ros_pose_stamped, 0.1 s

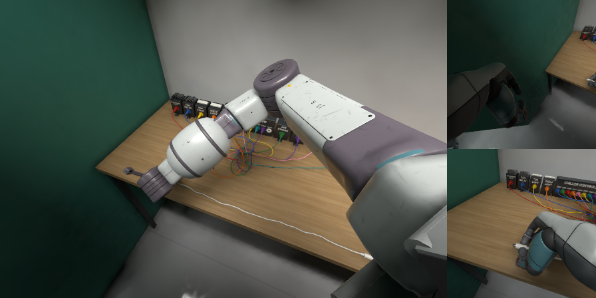R 685 2 7, 32 29 -90, 65 -76 -1, 0, tips 24 44 132, 27 71 135, 9 54 80. L 539 419 440, -14 -17 -98, -97 -20 17, 6, tips 24 -40 133, 26 -77 135, 9 -54 93. Base. Head -27 47. Camera 180 -36 657, 61 -31 -73, -45 -89 0
right_pose: {position: {x: 0.6853, y: 0.0020, z: 0.0072}, orientation: {x: -0.915, y: -0.339, z: -0.205, w: 0.082}}
right_gripper: {position: 0.0000}
right_thumb: {thumb_x: 0.0244, thumb_y: 0.0441, thumb_z: 0.1322}
right_index: {index_x: 0.0270, index_y: 0.0714, index_z: 0.1348}
right_middle: {middle_x: 0.0088, middle_y: 0.0544, middle_z: 0.0799}
left_pose: {position: {x: 0.5388, y: 0.4193, z: 0.4400}, orientation: {x: 0.773, y: -0.625, z: -0.001, w: 0.109}}
left_gripper: {position: 0.0057}
left_thumb: {thumb_x: 0.0240, thumb_y: -0.0397, thumb_z: 0.1329}
left_index: {index_x: 0.0263, index_y: -0.0772, index_z: 0.1354}
left_middle: {middle_x: 0.0089, middle_y: -0.0544, middle_z: 0.0927}
base: {forward: 0.0000, left: 0.0000, turn_left: 0.000}
head: {pan: -0.470, tilt: 0.821}

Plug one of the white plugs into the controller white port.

right_pose: {position: {x: 0.6853, y: 0.0019, z: 0.0322}, orientation: {x: -0.914, y: -0.339, z: -0.205, w: 0.082}}
right_gripper: {position: 0.0002}
right_thumb: {thumb_x: 0.0254, thumb_y: 0.0471, thumb_z: 0.1312}
right_index: {index_x: 0.0280, index_y: 0.0674, index_z: 0.1338}
right_middle: {middle_x: 0.0088, middle_y: 0.0564, middle_z: 0.0779}
left_pose: {position: {x: 0.5385, y: 0.4193, z: 0.4402}, orientation: {x: 0.773, y: -0.625, z: -0.001, w: 0.109}}
left_thumb: {thumb_x: 0.0241, thumb_y: -0.0398, thumb_z: 0.1329}
left_index: {index_x: 0.0261, index_y: -0.0770, index_z: 0.1354}
left_middle: {middle_x: 0.0088, middle_y: -0.0545, middle_z: 0.0928}
base: {forward: 0.0002, left: -0.0001, turn_left: 0.000}
